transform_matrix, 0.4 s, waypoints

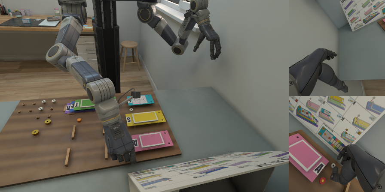R 743 -191 835, 0 14 -99, 100 -1 0, 14, tips 18 26 106, 17 67 108, 6 43 74, -10 40 66, -22 39 59. L 495 337 1032, 4 1 -100, -99 -10 -4, 96, tips 15 12 123, 21 -106 124, 4 -106 125, -13 -107 122, -28 -104 102. Base. Camera 1000 -305 1311, -67 41 -62, 47 88 8
right matrix: 0.010 1.000 0.003 0.743 0.990 -0.010 0.139 -0.191 0.139 0.002 -0.990 0.835; gripper: 0.014; thumb: 0.018 0.026 0.106; index: 0.017 0.067 0.108; middle: 0.006 0.043 0.074; ring: -0.010 0.040 0.066; little: -0.022 0.039 0.059
left matrix: 0.104 -0.994 0.038 0.495 -0.995 -0.104 0.009 0.337 -0.005 -0.039 -0.999 1.032; gripper: 0.096; thumb: 0.015 0.012 0.123; index: 0.021 -0.106 0.124; middle: 0.004 -0.106 0.125; ring: -0.013 -0.107 0.122; little: -0.028 -0.104 0.102
base: 0.000 0.000 0.000

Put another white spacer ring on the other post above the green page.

right matrix: 0.010 1.000 0.001 0.742 0.990 -0.010 0.138 -0.190 0.138 -0.001 -0.990 0.805; gripper: 0.013; little: -0.021 0.039 0.060
